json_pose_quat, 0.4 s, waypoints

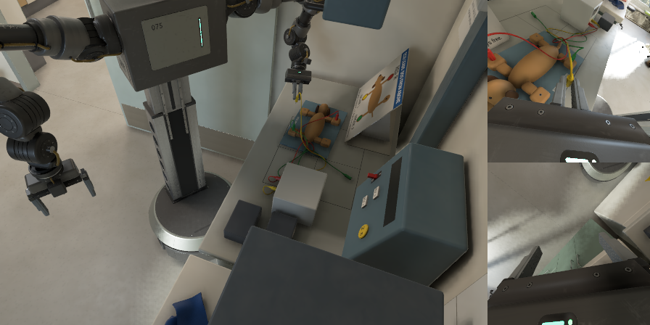R 419 -474 1129, 0 0 -100, 0 100 0, 110. L 193 485 947, 69 -50 -52, -53 -84 11, 12. Base. Camera 1100 -346 1873, -56 35 -75, 52 86 1
{"right": {"position": [0.419, -0.474, 1.129], "rotation": [0.000, 0.000, -1.000, 0.000], "gripper": 0.110}, "left": {"position": [0.193, 0.485, 0.947], "rotation": [0.182, 0.844, -0.217, 0.455], "gripper": 0.012}, "base": [0.000, 0.000, 0.000]}

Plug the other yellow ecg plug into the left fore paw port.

{"left": {"position": [0.180, 0.507, 0.938], "rotation": [0.135, 0.845, -0.243, 0.457], "gripper": 0.000}, "base": [0.001, 0.000, 0.000]}
